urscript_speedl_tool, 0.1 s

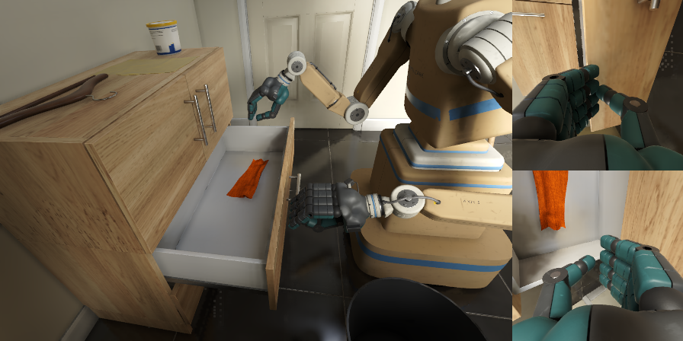R -33 454 1041, -63 77 12, -76 -64 14, 8, tips 0 -18 180, 43 15 183, 14 15 183, -14 15 183, -43 15 183. L 77 524 491, -95 26 17, 26 96 -4, 0, tips 0 11 180, 43 -8 184, 14 -8 184, -14 -8 184, -43 -8 184. Camera 993, -5 59 80, 100 8 0

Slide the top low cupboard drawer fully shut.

speedl(in_tool([0.000, 0.000, 0.000, 0.00, 0.00, 0.00]), a=5) # right
rq_move(242) # right
set_thumb([0.000, 0.000, 0.000]) # right
set_index([0.000, 0.000, 0.000]) # right
set_middle([0.000, 0.000, 0.000]) # right
set_ring([0.000, 0.000, 0.000]) # right
set_little([0.000, 0.000, 0.000]) # right
speedl(in_tool([-0.001, 0.079, 0.025, -0.20, 0.06, 0.04]), a=5) # left
rq_move(255) # left
set_thumb([0.000, 0.000, 0.000]) # left
set_index([0.000, 0.000, 0.000]) # left
set_middle([0.000, 0.000, 0.000]) # left
set_ring([0.000, 0.000, 0.000]) # left
set_little([0.000, 0.000, 0.000]) # left
